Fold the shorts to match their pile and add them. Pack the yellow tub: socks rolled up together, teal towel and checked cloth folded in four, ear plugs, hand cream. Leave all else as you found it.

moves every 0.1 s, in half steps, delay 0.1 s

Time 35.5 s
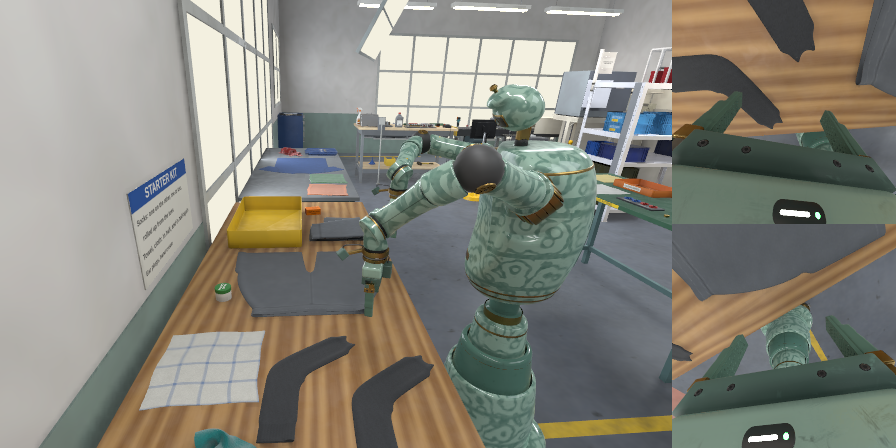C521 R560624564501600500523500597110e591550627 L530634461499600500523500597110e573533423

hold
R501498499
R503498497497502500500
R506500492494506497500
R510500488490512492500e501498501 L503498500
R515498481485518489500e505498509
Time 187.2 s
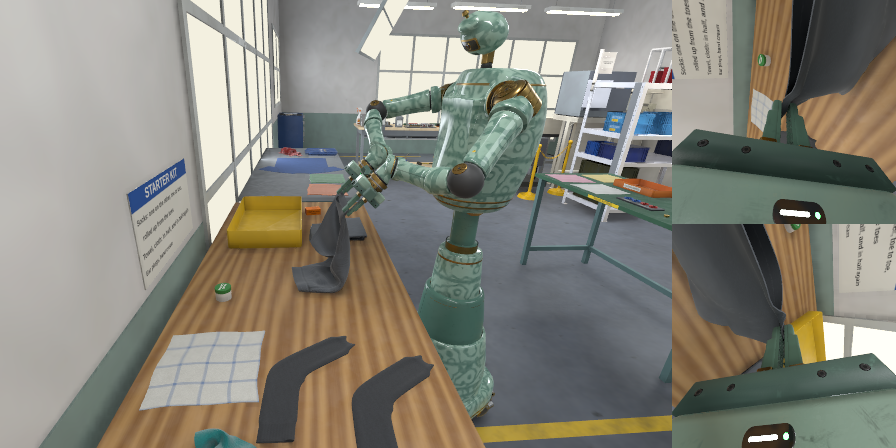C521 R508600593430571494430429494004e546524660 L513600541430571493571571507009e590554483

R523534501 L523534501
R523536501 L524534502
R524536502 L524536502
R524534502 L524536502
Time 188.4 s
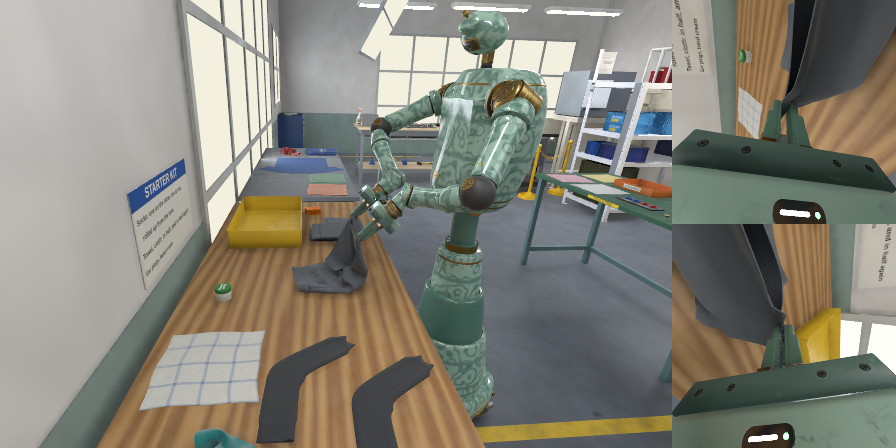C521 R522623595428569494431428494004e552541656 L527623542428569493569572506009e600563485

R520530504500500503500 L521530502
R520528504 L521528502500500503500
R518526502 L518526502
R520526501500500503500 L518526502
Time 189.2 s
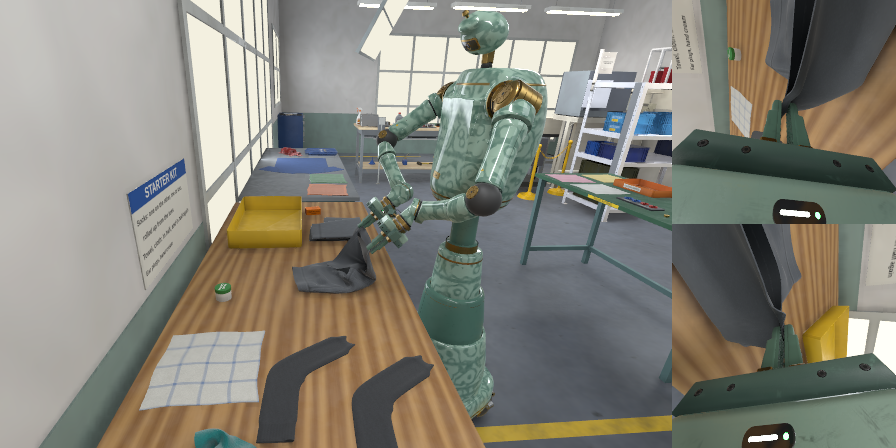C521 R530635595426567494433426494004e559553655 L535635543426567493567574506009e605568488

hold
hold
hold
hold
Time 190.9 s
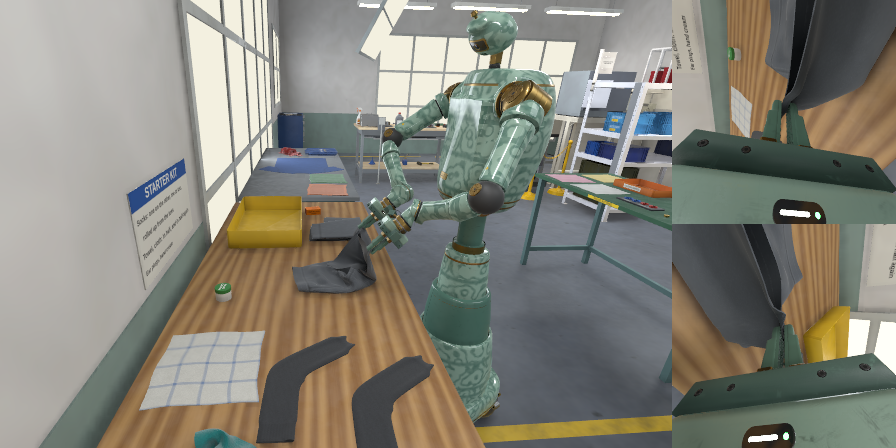C521 R530635595426567493433426494004e565551654 L535635543426567493567574506009e608567489

R472498499 L472500502 B485502499
R470500500e492488488 L470498503 B485502499
R469500501 L470498500 B484502500
R469498501 L469498499 B484502500
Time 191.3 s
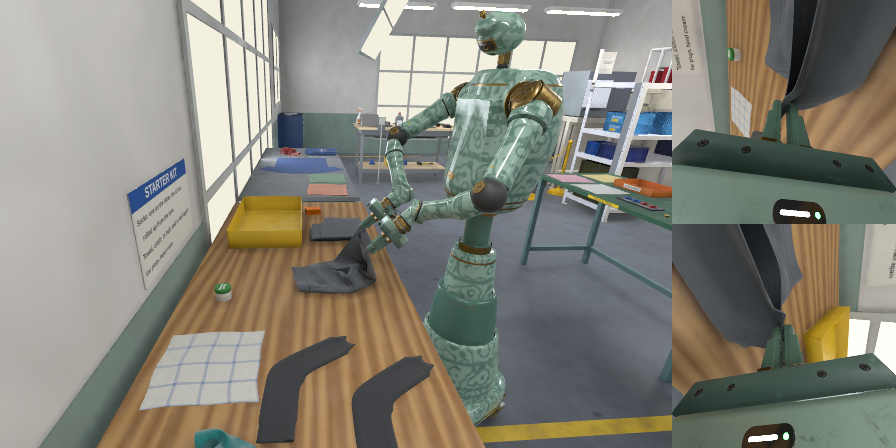C521 R530635595426567493433426494004e570549653 L535635543426567493567574506009e610567492

R470498500 L470500500 B484502499
R469498501 L467498500 B484502499
R469498501 L467498500 B484502499
R467498500 L470498500 B484502500
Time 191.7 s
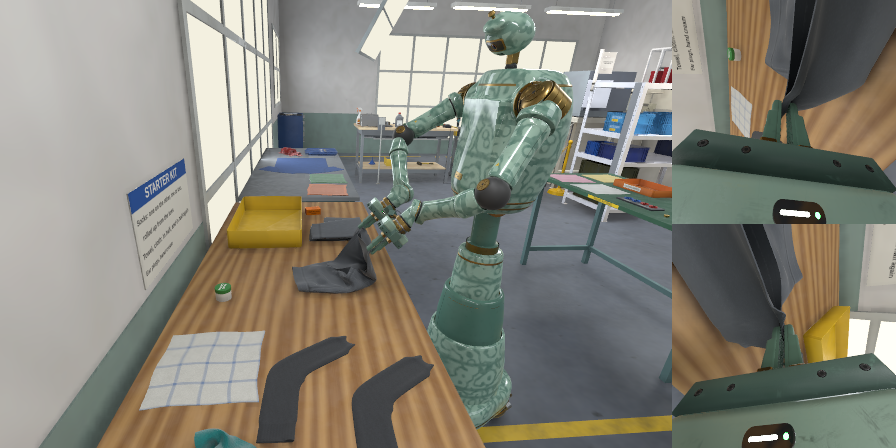C521 R530635595426567494433426494004e576548651 L535635543426567493567574506009e614565494

R470498500 L470498500 B484502500
R473498500 L472498502 B485502499
R473498500e494492487 L473498500 B486502499
R473500500e495492486 L475498499e481492512 B487502500
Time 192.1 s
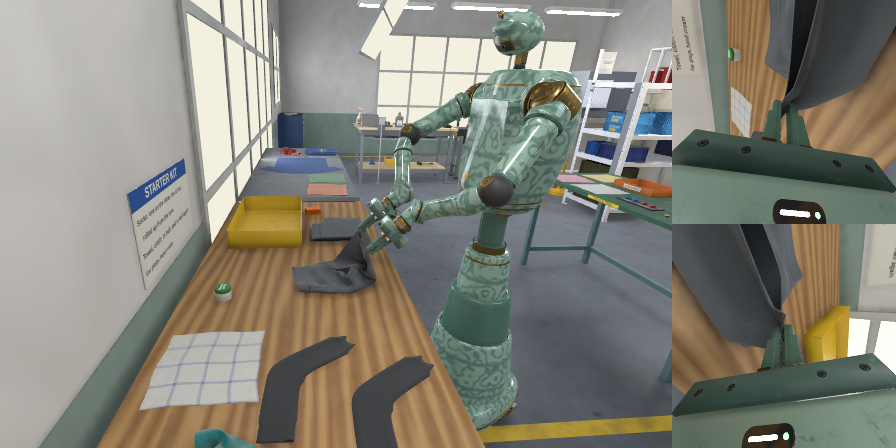C521 R530635596426567494433426494004e582547649 L535635543426567493567574506009e617564497

R476500500 L477500499e484492512 B488502500
R480498499 L480500499500498500500e488494514 B489501499
R483498499 L482498501e490496512 B490501499
R483498502501498501500 L484498504e490496509 B491501500
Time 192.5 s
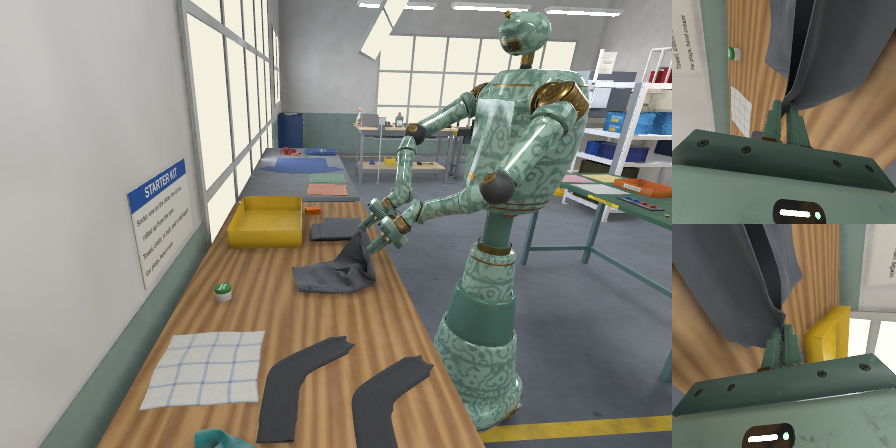C521 R530635595426567494433426494004e587545646 L535635542426567493567574506009e619563500

R487498501 L487500501 B493501500
R490498501 L490498498 B495501500
R492500500 L493498498 B496501500
L496500501
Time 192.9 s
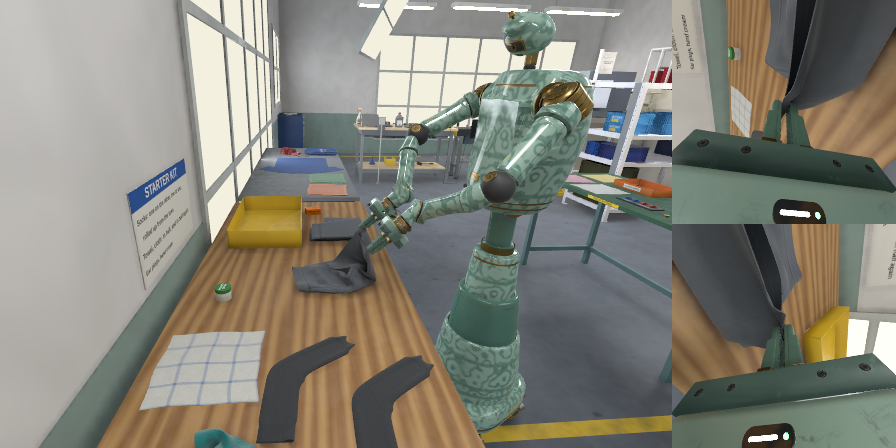C521 R530635595426567494433426493004e590545645 L535635542426567493567574506009e620562501

hold
hold
hold
hold
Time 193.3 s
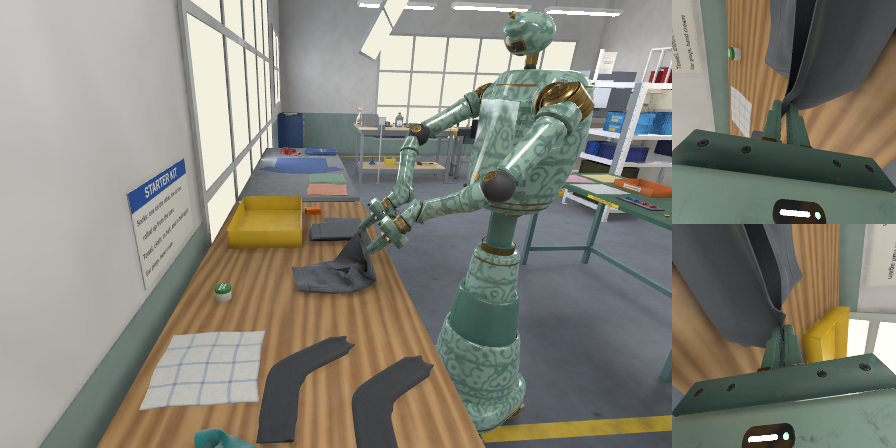C521 R530635595426567494433426493004e591545645 L535635543426567493567574506009e620562502

hold
hold
L500498500
R500498500e496502504 Le500506494
Re492504510 Le499510490
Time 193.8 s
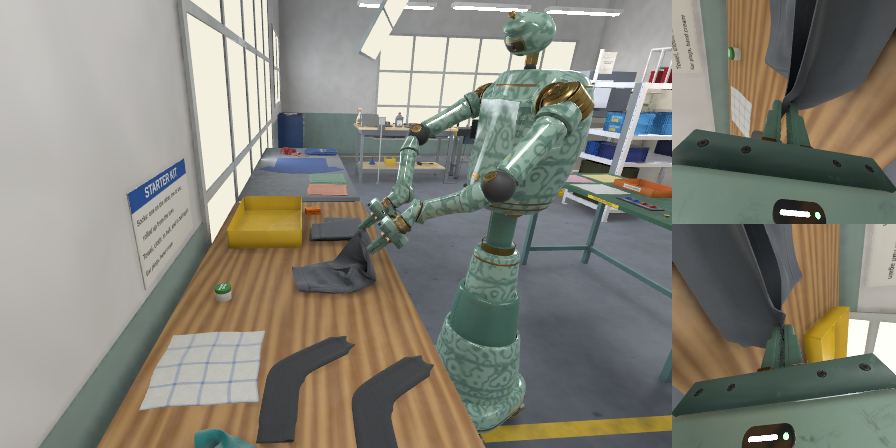C521 R530635595426567494433426493004e591545645 L535635542426567493567574506009e620562502

Re491506511 Le499514487
Re491506511 Le499514487
R500496500e490506512 Le498518486
Re489508515 L501498501e498520483
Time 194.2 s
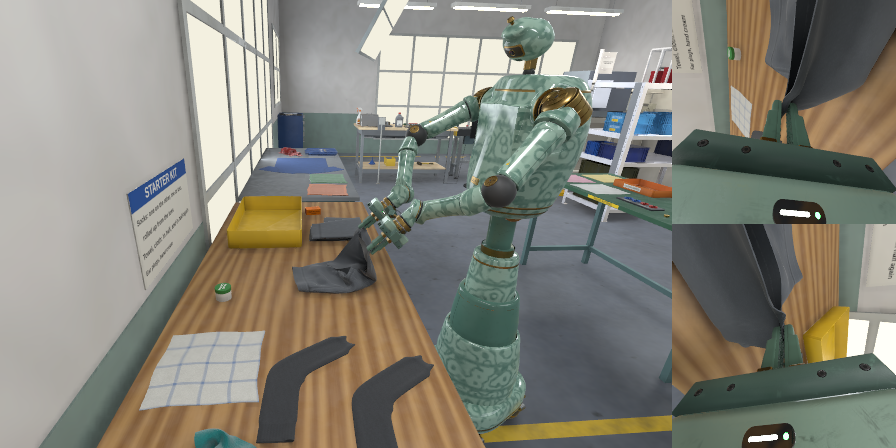C521 R530635595426567494433426493004e589546647 L535635542426567493567574506009e620565499

Re488510516 Le498524483
Re488512516 Le498524483
Re488512516 L500498500e497526481
Re488514516 Le497528481
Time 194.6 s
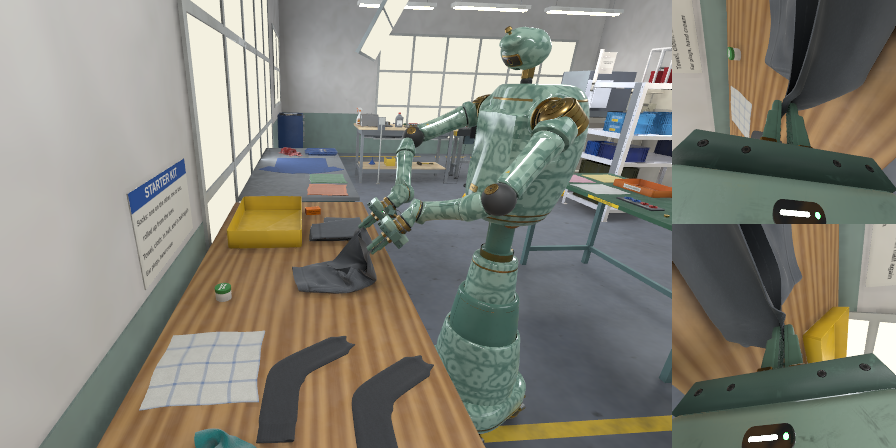C521 R530635595426567494433426494004e586549650 L535635543426567493567574506009e619570496

Re488514516 Le495530483
Re488514516 Le496530484
R501498499e489514515 Le496530484
Re489514515 Le495530486
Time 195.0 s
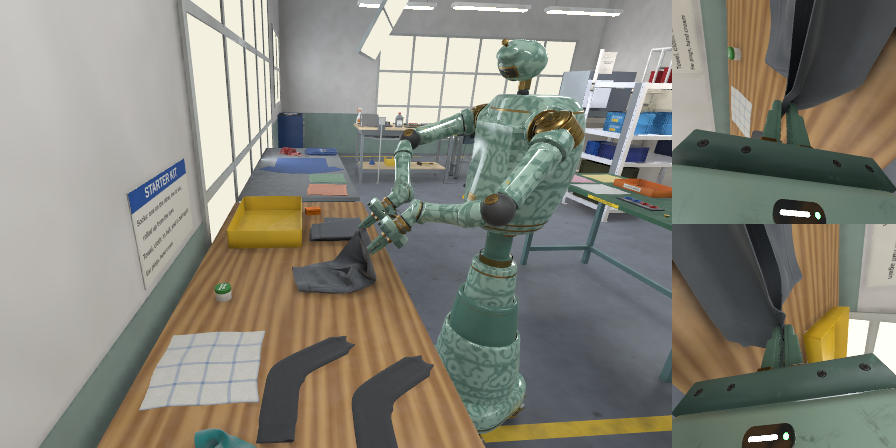C521 R530635595426567494433426494004e584552654 L535635543426567493567574506009e619577492

Re489516515 Le494532487
R500498500e489516515 Le494532487
Re491516514 Le494532487
Re491516514 Le493532490
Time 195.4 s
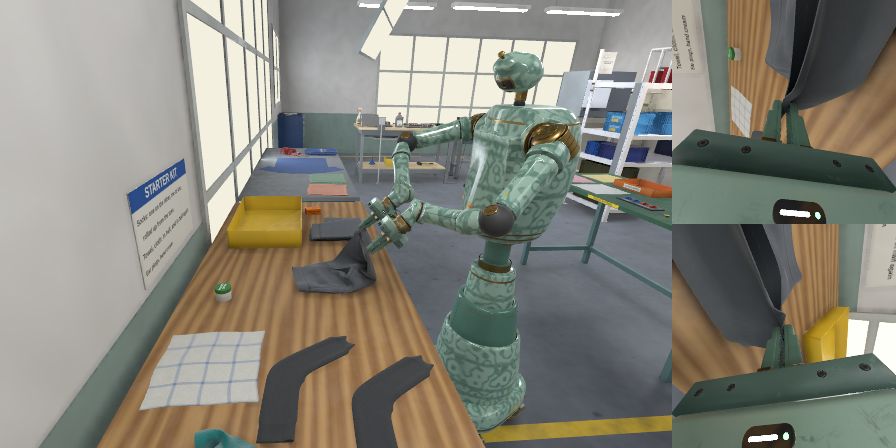C521 R531635595426567494433426493004e581555657 L535635543426567493567574506009e617583489

Re491516511 L501500499e493530490
Re491516511 Le492530491
Re491516511 Le490530492
R500500500e491516511 Le490530492
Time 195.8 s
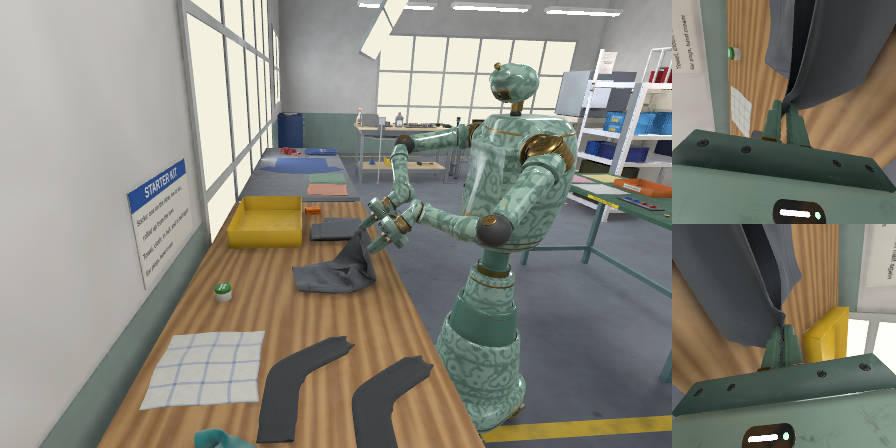C521 R530635595426567494433426494004e579559659 L535635542426567493567574506009e616590487

Re491516511 Le489530494
Re492514510 Le489528494
Re493512507 Le492522497
Re496508504 L500500500e493518498
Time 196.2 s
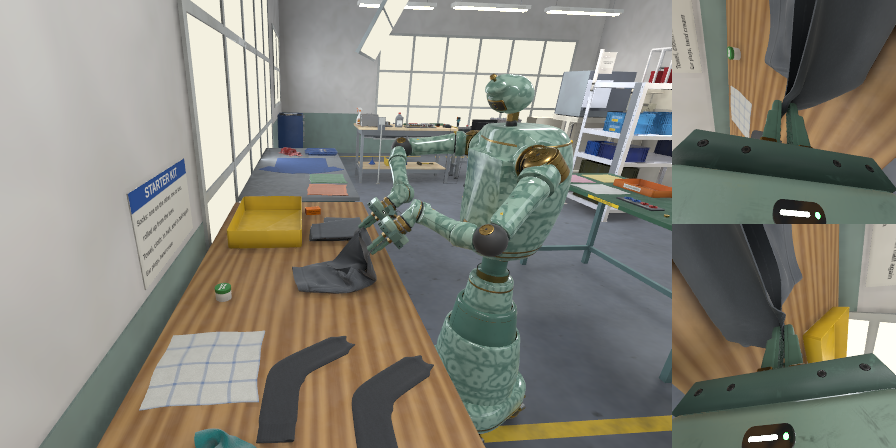C521 R530635595426567494433426494004e578562662 L535635542426567493567574506009e614597485

R503502500 Le494514500
L501502501
R500500500
Re499502501 Le497504500
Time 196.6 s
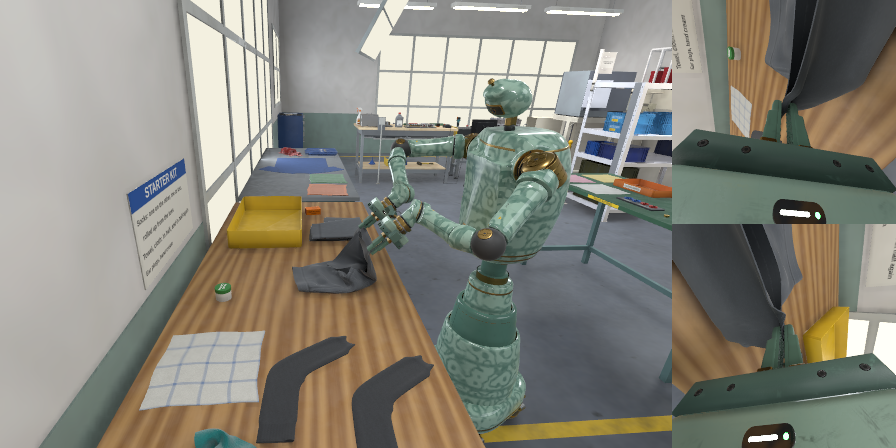C521 R530635595426567494433426494004e577564662 L535635542426567493567574506009e613599484

hold
hold
hold
hold
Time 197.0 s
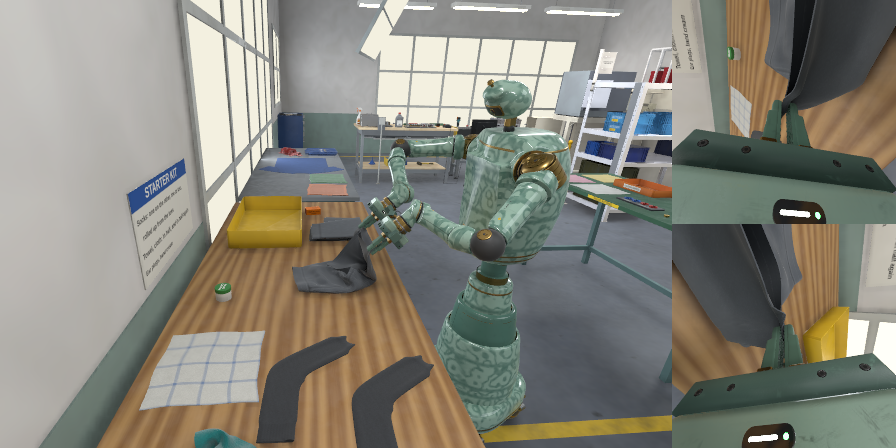C521 R530635595426567494433426494004e577564663 L535635543426567493567574506009e613600484

hold
R510510502500500503500 L510508502
R520518504 L520518501499500501500
R525522504500500503500 L525522501500500503500
